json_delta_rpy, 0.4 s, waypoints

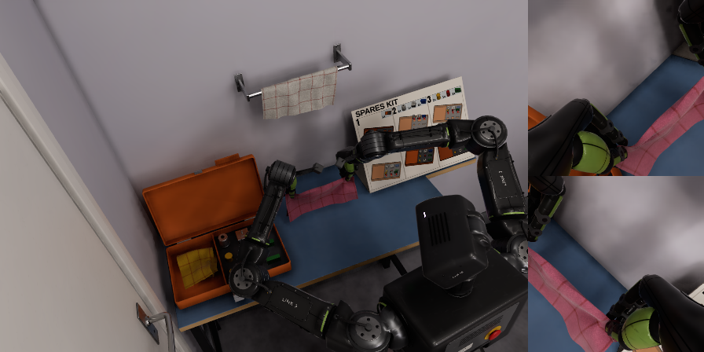R 530 -42 152, 0 3 -100, 100 5 0, 0, tips 15 40 124, 21 52 126, 4 51 125, -13 47 122, -27 49 109. L 565 142 153, 0 -4 -100, -95 33 -1, 0, tips 15 -38 125, 22 -50 126, 4 -49 125, -12 -47 122, -28 -49 109. Base. Camera -305 486 1152, 69 -21 -69, -42 -89 -15

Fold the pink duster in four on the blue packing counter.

{"right": {"position": {"x": 0.1, "y": -1.5, "z": -0.1}, "rotation": {"roll": 0.1, "pitch": 0.0, "yaw": 0.0}, "thumb": {"thumb_x": 0.8, "thumb_y": 13.7, "thumb_z": -5.3}, "index": {"index_x": -1.0, "index_y": -10.4, "index_z": -4.1}, "middle": {"middle_x": 0.0, "middle_y": -3.4, "middle_z": -1.7}, "ring": {"ring_x": 0.0, "ring_y": 0.2, "ring_z": 0.0}, "little": {"little_x": 0.1, "little_y": 0.0, "little_z": 0.0}}, "left": {"position": {"x": -0.6, "y": -2.1, "z": -0.2}, "thumb": {"thumb_x": 2.1, "thumb_y": -17.4, "thumb_z": -6.1}, "index": {"index_x": -1.8, "index_y": 9.7, "index_z": -4.1}, "middle": {"middle_x": 0.4, "middle_y": 3.3, "middle_z": -1.7}, "ring": {"ring_x": 0.0, "ring_y": 0.1, "ring_z": 0.0}, "little": {"little_x": 0.1, "little_y": -0.8, "little_z": 0.0}}}
